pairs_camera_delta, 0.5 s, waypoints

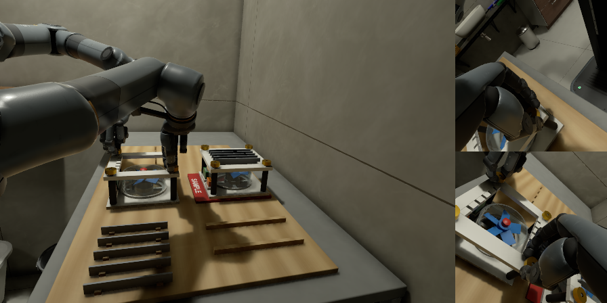R -138 33 639, -7 95 30, -26 -31 92, 15, tips 17 33 123, 25 62 123, 6 68 124, -13 40 61. L -314 -10 731, -7 95 31, 8 -30 95, 15, tips 17 -29 123, 25 -59 125, 6 -64 125, -13 -41 63. Base. Camera 1171, 7 -95 -31

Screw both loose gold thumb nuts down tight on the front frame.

R: position x=+0 y=-2 z=+2 rotation rx=-0.1 ry=-0.7 rz=-0.1 grip=+7 thumb thumb_x=+0 thumb_y=-3 thumb_z=-1 index index_x=+0 index_y=+3 index_z=+0 middle middle_x=+0 middle_y=+4 middle_z=+0 ring ring_x=+0 ring_y=+0 ring_z=+2 | L: position x=+1 y=+0 z=+2 rotation rx=-0.1 ry=-0.5 rz=+0.0 grip=+13 thumb thumb_x=+0 thumb_y=+7 thumb_z=+0 index index_x=+1 index_y=-13 index_z=-1 middle middle_x=+0 middle_y=-7 middle_z=-1 ring ring_x=+0 ring_y=+0 ring_z=+2 | base forward=+0 left=+0 turn_left=+0.0
